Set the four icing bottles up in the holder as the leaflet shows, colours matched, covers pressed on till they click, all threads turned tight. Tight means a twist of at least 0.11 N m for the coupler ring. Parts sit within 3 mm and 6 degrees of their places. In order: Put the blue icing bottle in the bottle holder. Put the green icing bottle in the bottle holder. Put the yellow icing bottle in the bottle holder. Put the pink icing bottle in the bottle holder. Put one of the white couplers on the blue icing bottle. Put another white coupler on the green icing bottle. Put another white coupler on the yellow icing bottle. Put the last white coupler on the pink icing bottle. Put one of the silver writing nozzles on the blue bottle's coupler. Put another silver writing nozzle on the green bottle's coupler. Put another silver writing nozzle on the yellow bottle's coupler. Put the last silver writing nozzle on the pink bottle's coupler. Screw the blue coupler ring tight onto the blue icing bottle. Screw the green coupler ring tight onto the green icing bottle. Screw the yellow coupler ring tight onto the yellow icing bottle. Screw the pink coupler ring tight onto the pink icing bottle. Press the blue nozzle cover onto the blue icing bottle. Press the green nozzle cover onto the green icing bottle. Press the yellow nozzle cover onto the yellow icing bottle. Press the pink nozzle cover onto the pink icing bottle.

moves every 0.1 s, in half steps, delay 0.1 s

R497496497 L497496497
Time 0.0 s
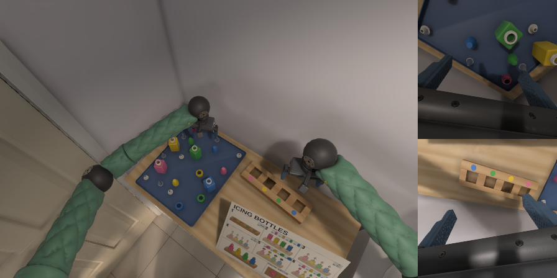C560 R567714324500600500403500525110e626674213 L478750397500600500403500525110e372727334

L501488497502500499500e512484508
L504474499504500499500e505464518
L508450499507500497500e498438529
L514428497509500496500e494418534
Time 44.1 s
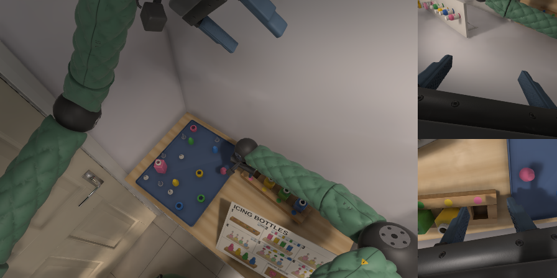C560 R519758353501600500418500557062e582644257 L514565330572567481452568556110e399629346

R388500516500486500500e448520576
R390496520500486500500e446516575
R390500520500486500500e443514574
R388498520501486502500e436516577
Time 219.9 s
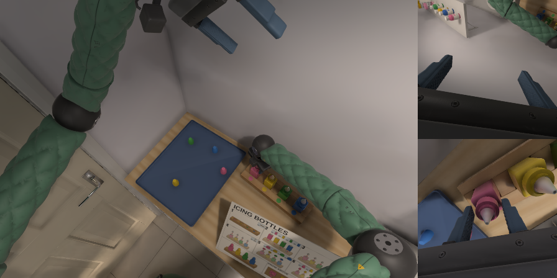C560 R539767360500600500557500418046e583653255 L513566330572567481452568556110e399629346

R499498496502396499500
R497494499502396499500
R497496499500396500500e489506517
R497496499500396500500
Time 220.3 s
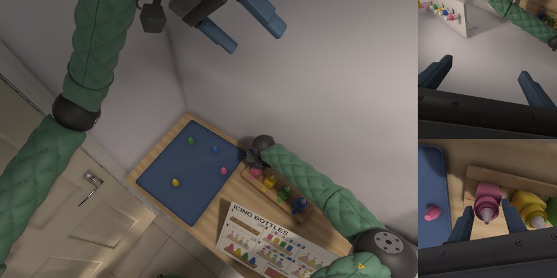C560 R539767360500600500599500488046e582652256 L513566330572567481452568556110e399629346

R497496499500396500500
R497496497500394500500e489506517
R497496499500396500500
R497494499502396499500
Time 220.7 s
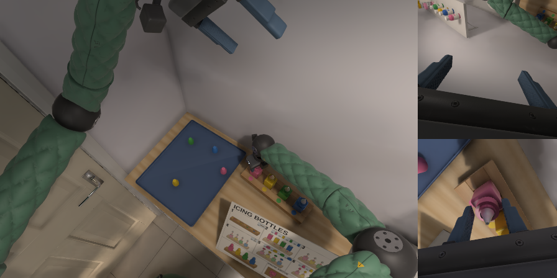C560 R539767360499600500586501551046e582651256 L513566330572567481452568556110e399629346

R497496497502396499500e491502516
R497496497500396500500
R497496499499396498500
R499496498499394498500
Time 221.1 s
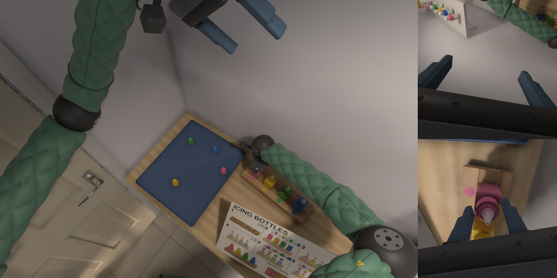C560 R539767360500600500528500596046e582650257 L513566330572567481452568556110e399629346

R497496499500396500500e489506517
R497496499500408500500
R497496499500426500500
R499498496500450500500
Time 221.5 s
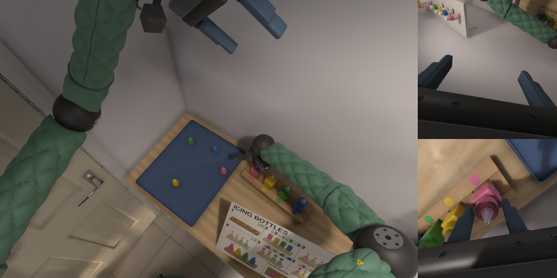C560 R539767360500600500458500591046e582649257 L513566330572567481452568556110e399629346

R499496496500468500477
R497496497500484500500
R497496499500492500500
hold
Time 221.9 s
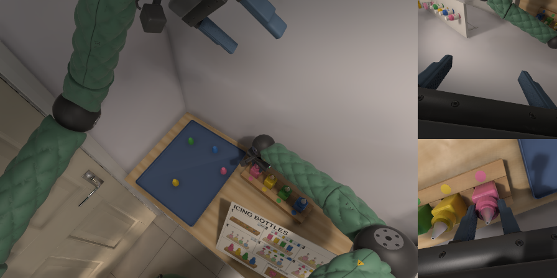C560 R539767360500600500435500576034e582649257 L513566330572567481452568556110e399629346

hold
hold
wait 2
R497496497500524500500
R497498497500550500500e491506514
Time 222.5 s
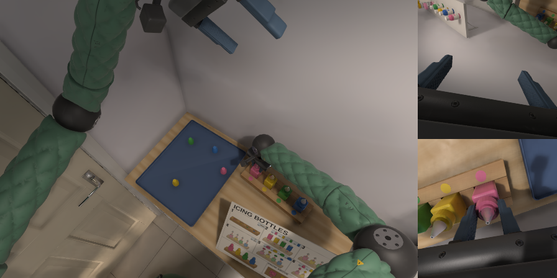C560 R539767360500600500434500575034e582649257 L513566330572567481452568556110e399629346

R497498499500576500500
R497498499500594500500
R497498497500602500500
R497498497502606499500
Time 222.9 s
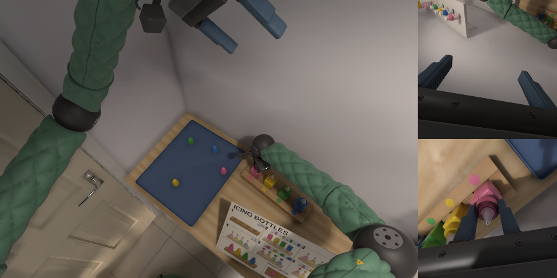C560 R539767360500600500477500597034e582649257 L513566330572567481452568556110e399629346

R497498499500604500500e491512514
R497498499500604500500
R497498499500606500500
R497498499500606500500
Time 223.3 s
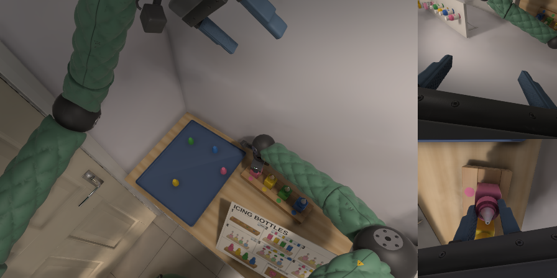C560 R539767360500600500550500587034e582650257 L513566330572567481452568556110e399629346

R497498499500604500500e491512514
R497498497500604500500
R497498499500604500500
R497498499500604500500
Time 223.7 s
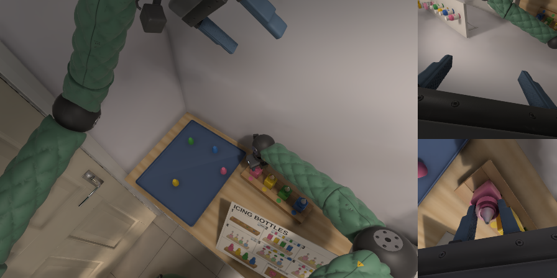C560 R539767360500600500596501528034e582651256 L513566330572567481452568556110e399629346

R497498499500606500500e491510514
R497498499500602500500
R497498499500604500500
R497498497500606500500
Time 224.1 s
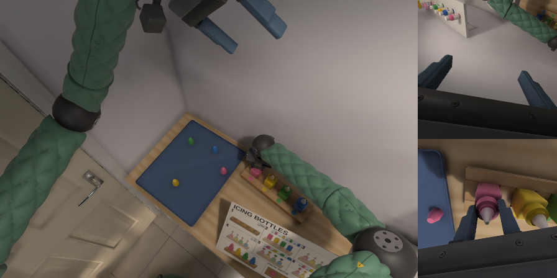C560 R539767360500600500590500456034e582652256 L513566330572567481452568556110e399629346

R497498497500604500500
R497498499500604500500e490516513
R497498499500604500500
R497498499500604500500
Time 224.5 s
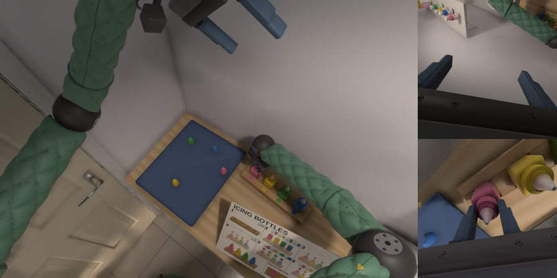C560 R539767360500600500535500406034e582653255 L513566330572567481452568556110e399629346

R497498497500590500500e491514514
R497498499500574500500
R497498499500552500500
R497498499500536500512
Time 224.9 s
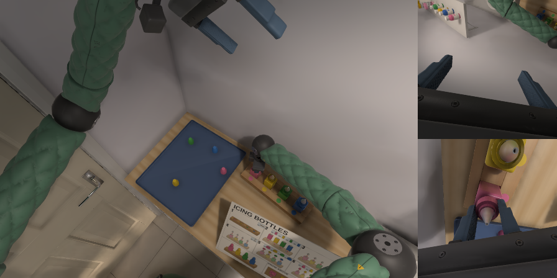C560 R539767360500600500471500404034e582654255 L513566330572567481452568556110e399629346

R497498497500520500500
hold
hold
R497494499500494500500
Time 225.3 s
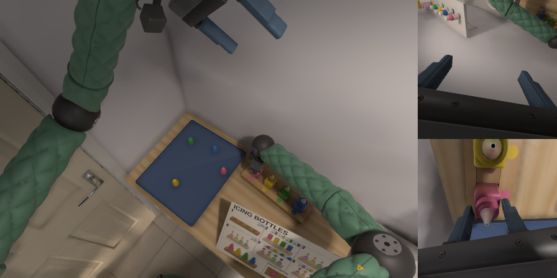C560 R539768360500600500455500411046e582654255 L513566330572567481452568556110e399629346

R497494499500476500500
R497496499502452499500
R497496499502426499500e491504516
R497496497500408500500
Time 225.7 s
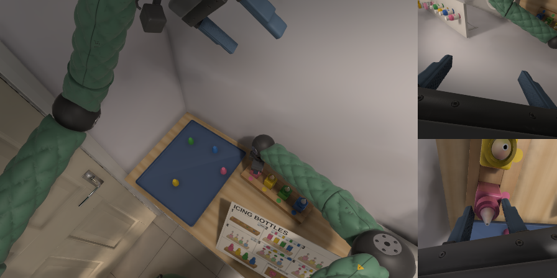C560 R539768360500600500471500404046e583654255 L513566330572567481452568556110e399629346

R497496499500398500500
R499496498500394500500e489504517
R499496498500396500500
R497496499500396500500
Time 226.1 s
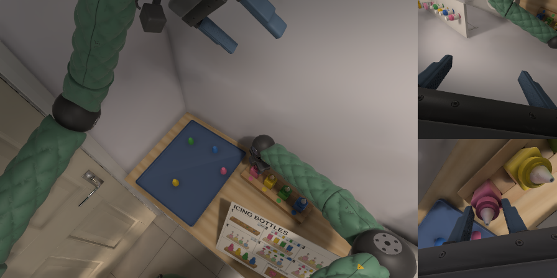C560 R539768360500600500540500408046e582653255 L513566330572567481452568556110e399629346

R497498497500394500500e489506517
R497496497502394499500
R497494497502394499500
R497496497500394500500e489508517
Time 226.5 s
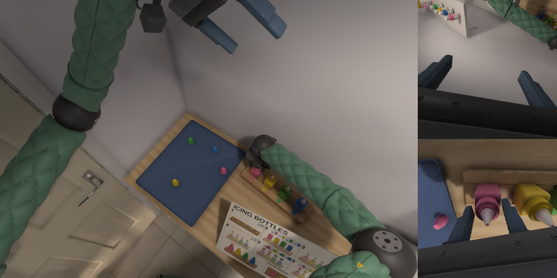C560 R539768360500600500592500460046e582652256 L513566330572567481452568556110e399629346

R497496499500396500500
R497496499502398499500
R499496498502394499500e491502516
R499496498500396500500
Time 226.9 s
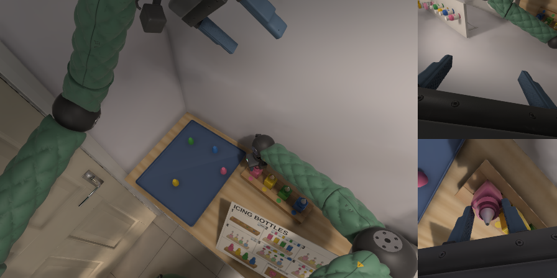C560 R539768360500600500594500534046e582652256 L513566330572567481452568556110e399629346

R497494499499396498500
R497496497499396498500
R497496499500396500500e489504517
R497498499500394500500
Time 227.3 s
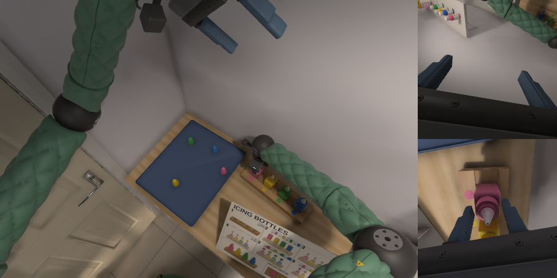C560 R539767360500600500537500593046e582650257 L513566330572567481452568556110e399629346

R497496499500394500500
R497496497500396500500
R497496499500412500500e489504517
R497496499500428500500
